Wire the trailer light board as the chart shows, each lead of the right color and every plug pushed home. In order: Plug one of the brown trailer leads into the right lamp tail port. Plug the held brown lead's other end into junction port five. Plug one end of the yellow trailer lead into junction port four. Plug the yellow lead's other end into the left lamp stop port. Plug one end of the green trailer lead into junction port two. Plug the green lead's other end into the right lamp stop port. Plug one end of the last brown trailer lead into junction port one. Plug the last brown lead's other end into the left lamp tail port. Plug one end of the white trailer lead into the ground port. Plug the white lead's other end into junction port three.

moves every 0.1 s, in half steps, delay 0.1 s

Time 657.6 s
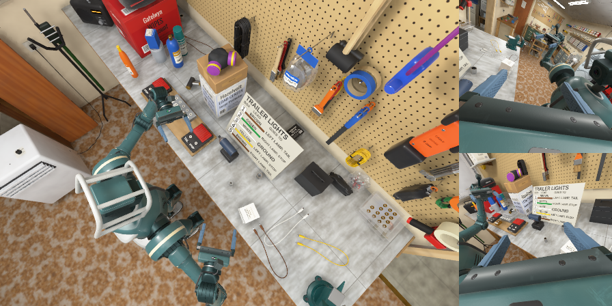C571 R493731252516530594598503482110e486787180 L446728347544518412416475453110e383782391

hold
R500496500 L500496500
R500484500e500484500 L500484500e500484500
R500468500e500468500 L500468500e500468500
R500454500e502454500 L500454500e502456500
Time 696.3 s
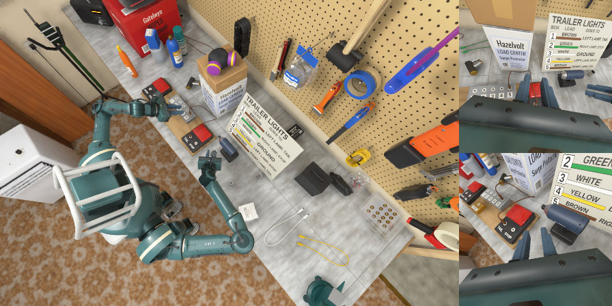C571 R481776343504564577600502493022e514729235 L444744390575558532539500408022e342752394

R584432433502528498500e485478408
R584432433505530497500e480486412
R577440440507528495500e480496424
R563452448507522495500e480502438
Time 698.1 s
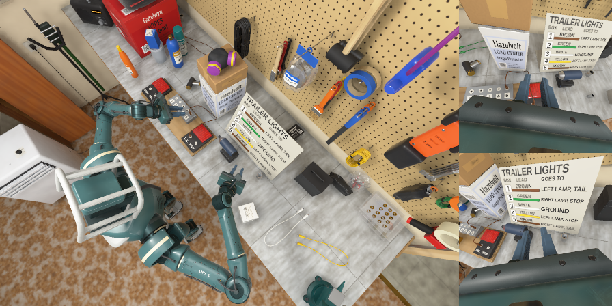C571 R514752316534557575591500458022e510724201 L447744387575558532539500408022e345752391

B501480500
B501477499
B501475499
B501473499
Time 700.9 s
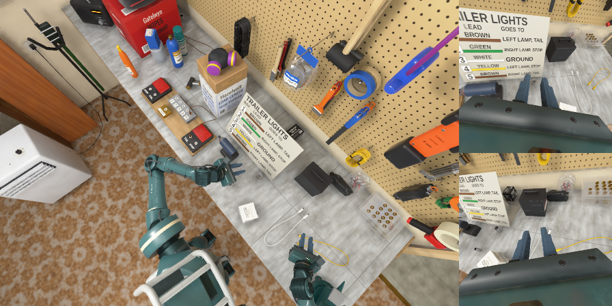C571 R584752241536557574590500456022e578725126 L519744314575558530537500407022e417752320

B501480499
B501483499
B501486500
B500489500
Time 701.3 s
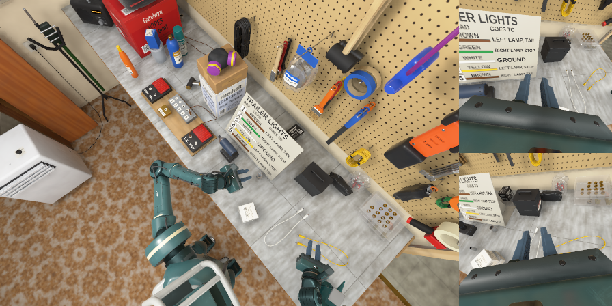C571 R590752235536557574590500456022e584725119 L524744308575558530537500407022e424752313

B500492500
B500494500
hold
hold
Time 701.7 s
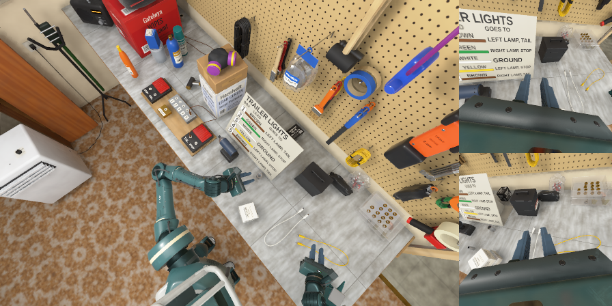C571 R593752231536557574590500456022e586725117 L527744304575558530537500407022e426752311

hold
R497514493492498509508
R498530486486498522500
R498540477481498531500
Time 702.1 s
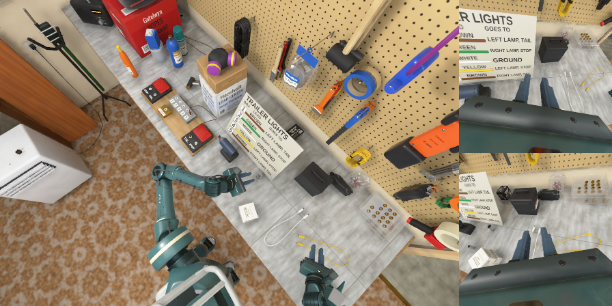C571 R593753231534560573590502457025e586725116 L527744304575558530537500407022e426752310

R494548473477498539500
R494552473477498543500
R494554475478498547500
R494554477480502549500
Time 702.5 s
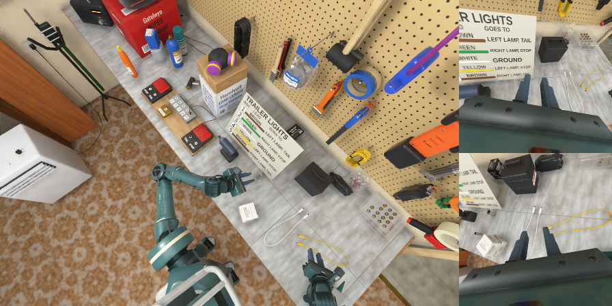C571 R592763225514577562588520456030e586726116 L527744304575558530537500407022e426752310

R495550481480506549500
R496548487482508550500
R497548491484512548500e509510518
R500546498486516546500e510508524
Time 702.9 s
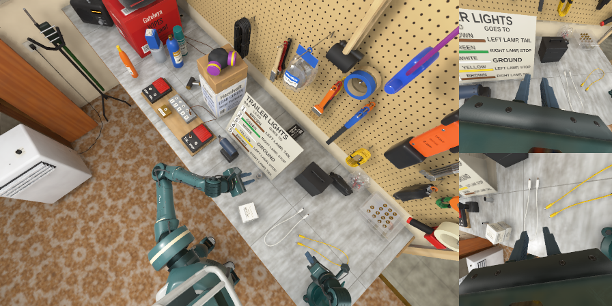C571 R591773221488585551576541450030e588729119 L527744304575558530537500407022e426752310

R503542505486520546500
R504540511485526544500
R505538517483530542500
R509534522482532538500
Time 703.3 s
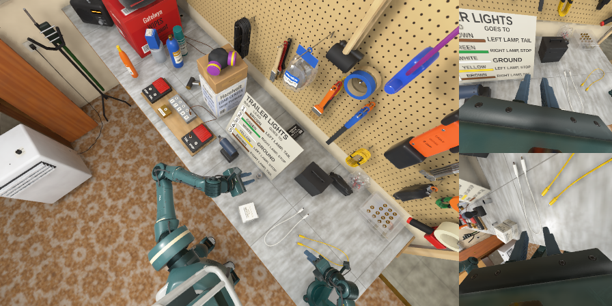C571 R591784221463581545546558433030e591731124 L527744304575558530537500407022e426752310

R510530526478534533500
R510528526475536528500
R510526526471536526500
R509524522468534523500
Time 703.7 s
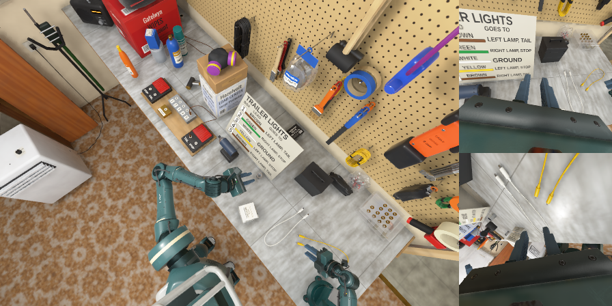C571 R593790226454577544515555418030e593734133 L527744304575558530537500407022e426752310

R507524519464532520500
R506526515461530516500
R503528509457528513500
R502528502462522512500
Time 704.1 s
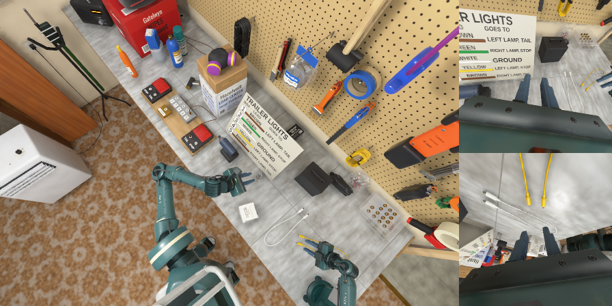C571 R595796231451581534482528406030e594733144 L527744304575558530537500407022e426752310

R502528498468516509500e499494544
R501530496477510506500
R498526498485506504500
R498518498
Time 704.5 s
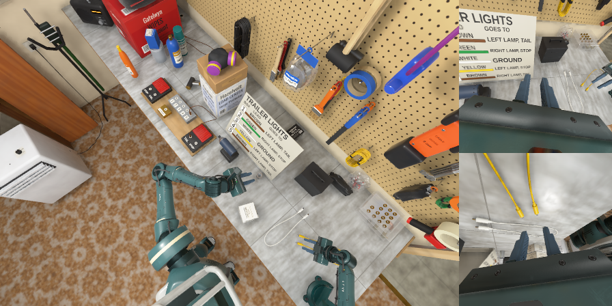C571 R595802231449584520468503405030e594733154 L528744304575558530537500407022e426752310

hold
R502500500500500500500
hold
hold
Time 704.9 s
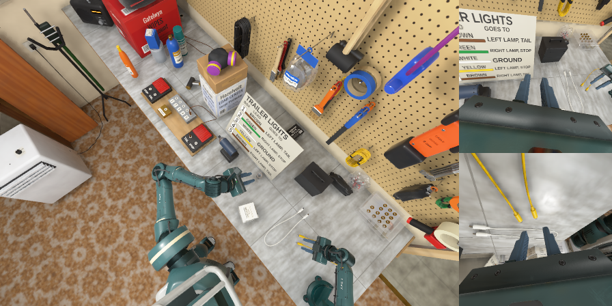C571 R595805230449584518467500406030e594733155 L527744304575558530537500407022e426752310

R496510499
R492522497500498500500
R495534495500496500500
R499540496500496500500
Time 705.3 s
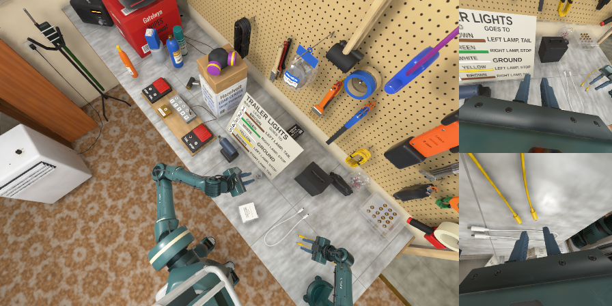C571 R594806230449584518467500406030e594735156 L527744304575558530537500407022e426752310

R503538496
R500532498500498500500
R500526500
R500522500
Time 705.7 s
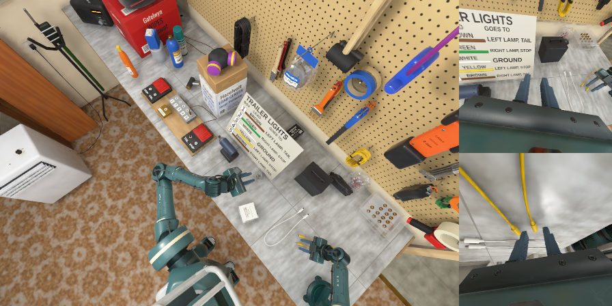C571 R594814229448584517469500405030e594739157 L527744304575558530537500407022e426752310

R500516500
R500512500
R500512500
R500516500
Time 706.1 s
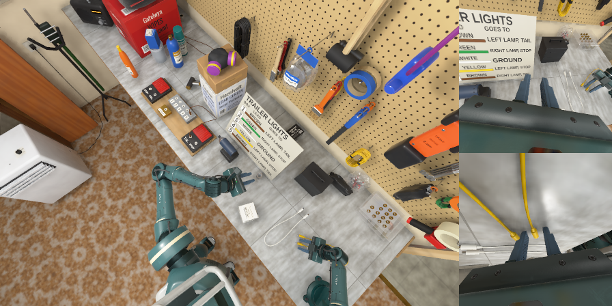C571 R594818229448584516470500405030e594741158 L527744304576558530537500407022e426751310

hold
hold
R504508499500500500469
R507502497
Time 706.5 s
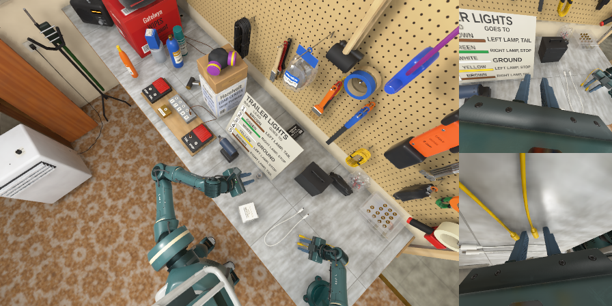C571 R594818229448584516470500405030e594741158 L527744304576558530537500407022e426752310

R504500499500500498500
R502500498
hold
hold
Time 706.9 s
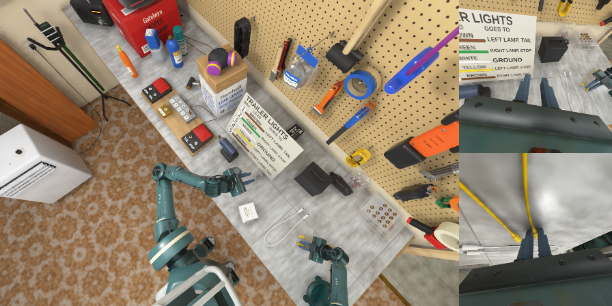C571 R595818229448584516470500405010e594741158 L527744304575558530537500407022e426752310

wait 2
R500486500 L519506483506494503518
R500472502500498498500 L539510462511486506500
R499460504503494492500 L561512439517482509500
R495450507506490489500 L571514425518478511500
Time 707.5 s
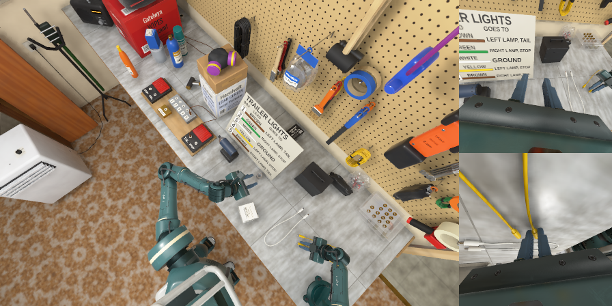C571 R595815229449584516470500405010e594739157 L531746300573559536541504409035e436753312

R492442511507486483500 L573512415521478509500e670456479
R491438515508482477500 L571508412521480509500e649416470
R491432517511476471500 L565508413519482509500e633398457
R491422519514472464500e492436489 L557510414517484507500e619400441
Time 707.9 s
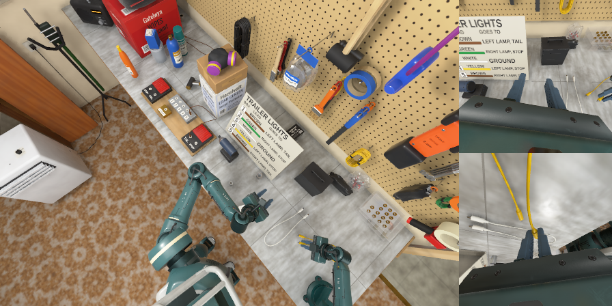C571 R594803232458589516481509402010e594730155 L548749282560558555554521418040e472744308

R491416517517470460500 L541510424515488507500e591416438
R494412513515468458500 L527510435512494504500e566436442
R498406510515468456500 L513512447508498503500e544456456
R501400506516468454500 L503516456506502503500e530470466
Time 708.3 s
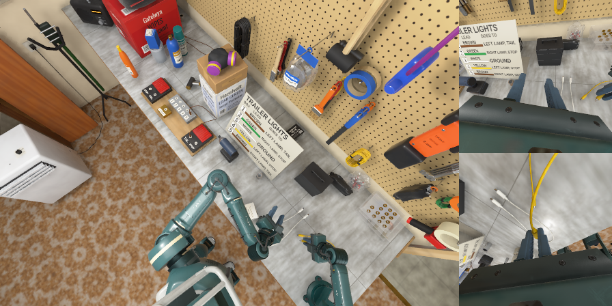C571 R592787235478596519504520402010e592717151 L557751267552554566560532427040e493725295

R502396502518470454500 L496524465502508500500e513476480
R502390500517470456500 L492530472498512498500e501478492
R504382499517470456500 L491540478496516497500e494484501
R507378497518472454500 L493552481492520497500e489490508
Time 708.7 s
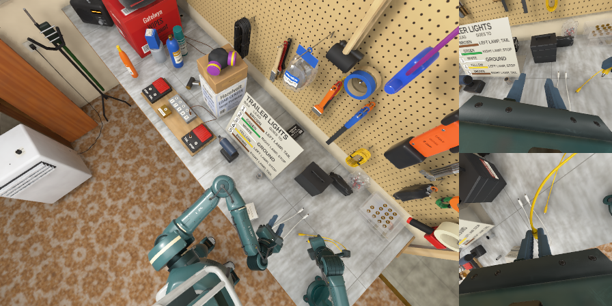C571 R593762236509595531539525411010e588705144 L557756257555552566557534425040e497719289

R505378495517474456500 L501564482488526496500e483502515
R503374494517472456500 L511576480487532496500e482524523
R501376496519472457500 L527590474481538495500e479552531
R498382498519474457500 L540598468477544494500e471578538
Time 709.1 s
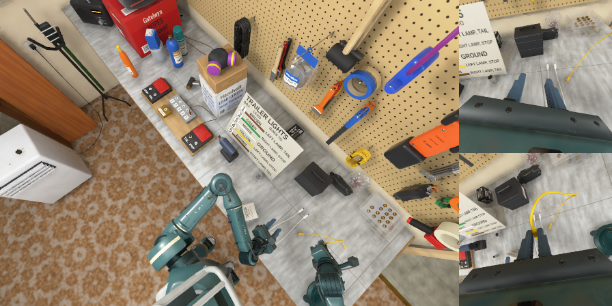C571 R594734235531582547564519426010e583698134 L557770252567554550543527414040e494720292

R496396501518476462500 L547596463477544494500
R493410503517478468500 L551588464479542494500
R493432503514482474500 L546570467481536495500
R495450503511488480500 L537552472485530495500
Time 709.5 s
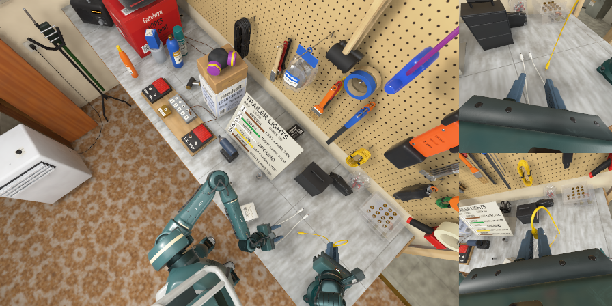C571 R593711236541564565581507442010e580696128 L567790245581556518515510402040e489735299

R495466503508492487500 L528536480488522496500
R496476501506494491500 L518524487492514499500
R498488502503496494500 L509510493496508499500
L505502497
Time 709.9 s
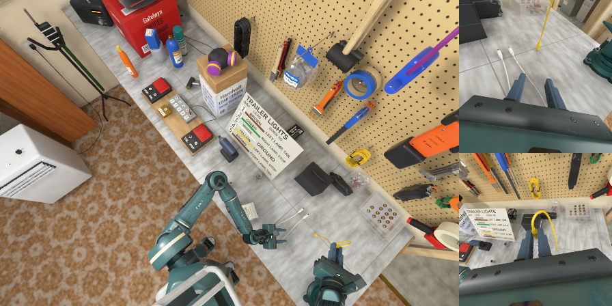C571 R592703236543555571585500448010e579696126 L573798240584555499498501400040e487742299

hold
hold
hold
hold
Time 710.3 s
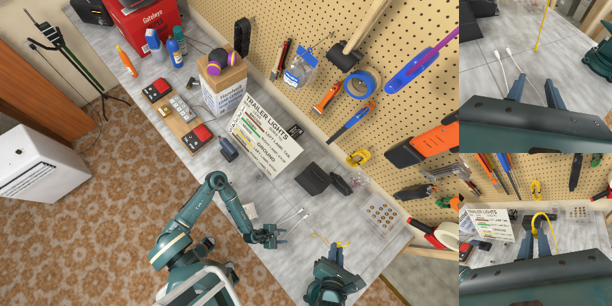C571 R592702236543554572586500449010e579696126 L573799240584555497496501400040e487742299

hold
hold
hold
hold
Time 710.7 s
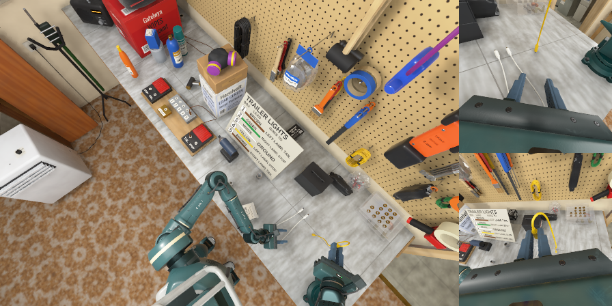C571 R592702236543554572586500449010e579696126 L573799240584555497496501400040e487742299

hold
hold
hold
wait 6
L516508501499504496500
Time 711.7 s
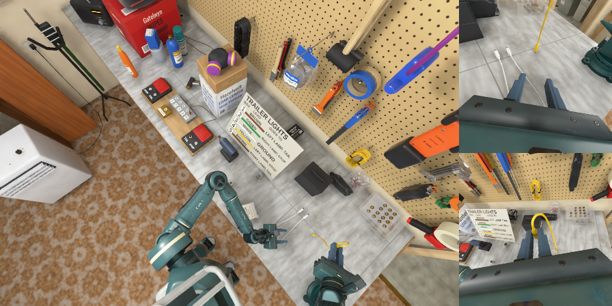C571 R592702236543554572586500449010e579696126 L573799240584555497496501400040e487742299

L538514500499508492500
R502500500 L561514496502512490500
L576508492502514490500
L583502487502512490500
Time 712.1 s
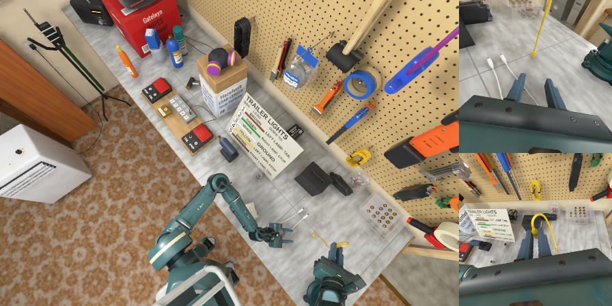C571 R592702236543554572586500449010e579696126 L584801240586550492490501401040e489746298

L583498487501512492500
L583502491501510496500
L580510497500508498500
L570524505502508500500
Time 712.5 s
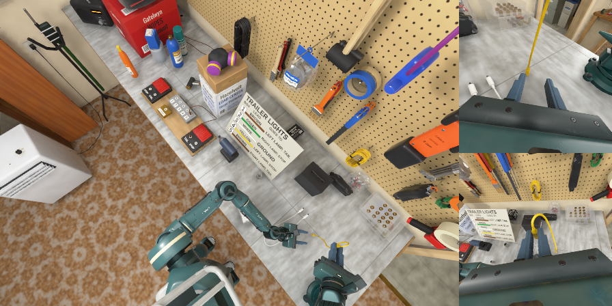C571 R592702236543554572586500449010e579696126 L602802237588546485482502402040e498747290

L559538512503506505500
L544540513
L531538511501502504500
L521530508
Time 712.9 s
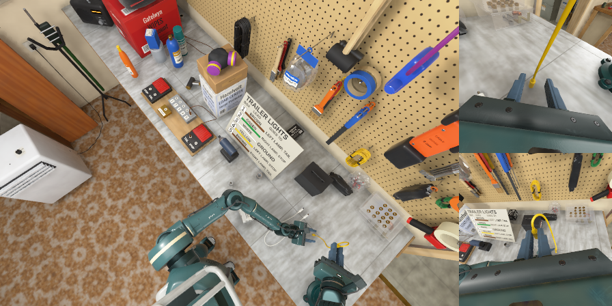C571 R592702236543554572586500449010e579696126 L614809240586548483478503402040e505750280

L516516503
hold
L502502500
hold
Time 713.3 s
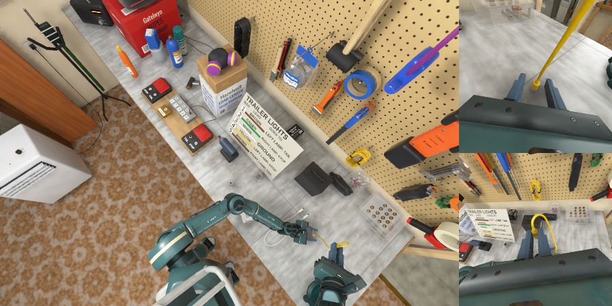C571 R592702236543554572586500449010e579696126 L616813240586549482478503403040e507752276

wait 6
L492500501500500500460
L486498502
L490498500
L496500501
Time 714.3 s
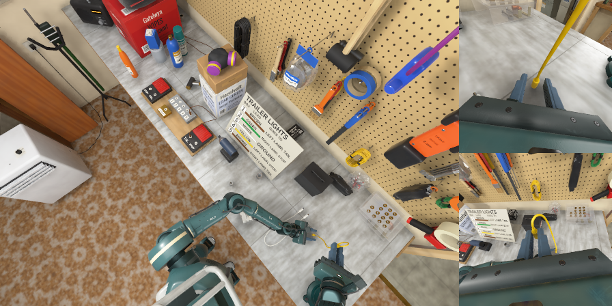C571 R592702236543554572586500449010e579696126 L615813240586549482478503403030e506752278

hold
hold
hold
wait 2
R497502506500502500500 L493474505502498502500
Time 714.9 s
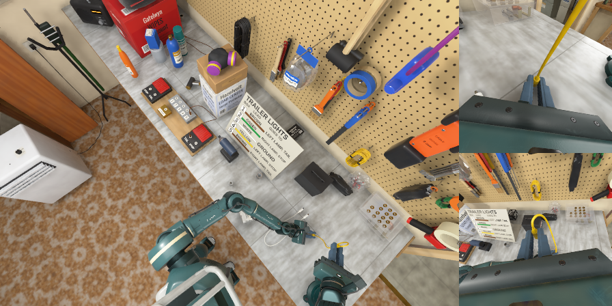C571 R592702236543554572586500449010e579696126 L614813240586548482478503403011e506752278

R494502511500504500500 L483446515502494502500
R490504514500504500500e494484513 L466422533502490502500
R490504514500506500500 L448414546502486502500
R490504514500506500500 L440410555501484504500
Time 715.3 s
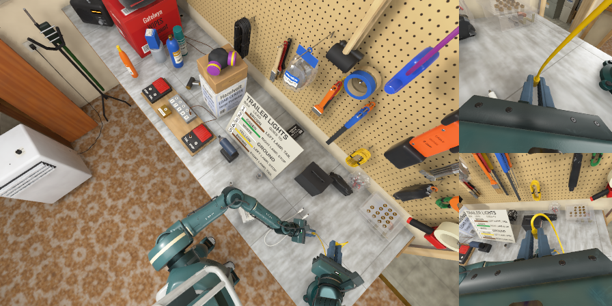C571 R591703238545554571585500447010e579694128 L610803244586550486482504402011e504741284

R491504515500506500500 L438412559501482504500
R493504515500504500500 L437414561501480504500
R494504513500504500500 L437416563499478504500
R492504513500504500500 L437414565500478502500
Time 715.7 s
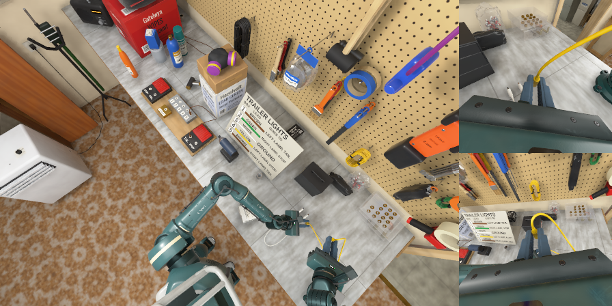C571 R589704241548554569582500443010e578692132 L597783256585552498495505400011e493722294

R492504513500504500500 L439414563500478502500
R493504515500506500500 L439412563499478504500
R493504515500506500500 L441412563499478504500
R493502515500504500500 L441410561500476502500
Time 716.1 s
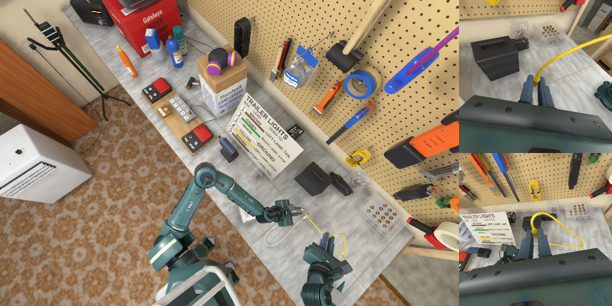C571 R588705244550554567580500440010e577689135 L583764270584554512511504401011e477705298

R494502513500504500500 L440408559500476500500
R494504513500504500500 L438408557498476500500
R494504513500504500500 L438410557498476502500
R493504515500504500500 L438408555498476502500
